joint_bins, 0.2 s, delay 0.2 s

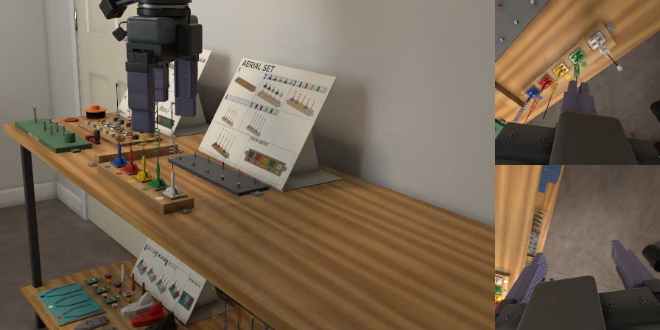R joints 16 0 -3 85 2 -101 1, 523 -225 1100, 0 0 -100, 0 -100 0, 94. L joints 9 60 -59 118 -60 -48 132, 214 272 1018, 0 0 -100, 15 -99 0, 4. Torso joints 743. Base. Camera 928 -904 1268, -38 88 -29, 92 40 2

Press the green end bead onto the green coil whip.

128 128 128 128 128 128 128 255 128 129 129 130 125 128 131 0 128 128 128 128
